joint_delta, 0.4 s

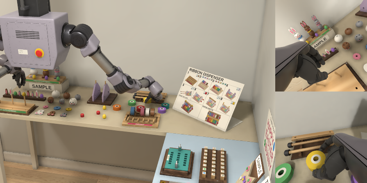R joints 11 33 62 70 -37 4, 533 -484 848, 26 56 -79, 89 -46 -3, 31, tips 14 14 125, 23 76 125, 5 45 63, -12 43 56, -28 40 51. L joints -33 25 138 9 -67 20, 313 323 975, 0 0 -100, -100 0 0, 20, tips 15 -30 125, 22 -65 126, 5 -64 125, -11 -40 67, -27 -37 59. Torso joints 577. Base. Camera -1583 -865 1849, 90 19 -40, 21 -98 0

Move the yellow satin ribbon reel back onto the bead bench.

R519496464529497468485t508535490i497465488m500500500r500500500l500501500 L500501500501500501501t500500500i500501500m500500500r500499500l500500500 B500500500
